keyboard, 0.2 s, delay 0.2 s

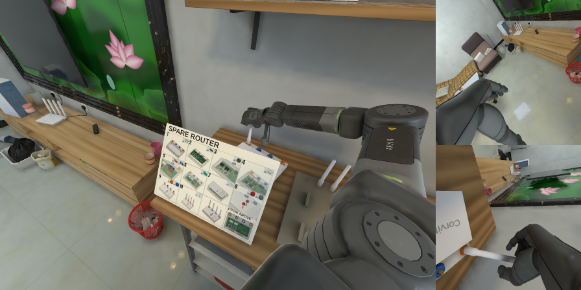R 166 482 698, 25 74 63, -92 -1 38, 19, tips 15 23 124, 15 71 125, 6 44 74, -10 41 66, -21 39 60. L -510 213 -122, 0 100 0, 76 0 -65, 96, tips 15 12 123, 21 -106 124, 4 -106 125, -13 -107 122, -28 -104 102. Base. Head -39 40. Camera 639, 1 66 75, 100 -1 0

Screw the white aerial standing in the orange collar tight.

R> f23 w1 i4 l2
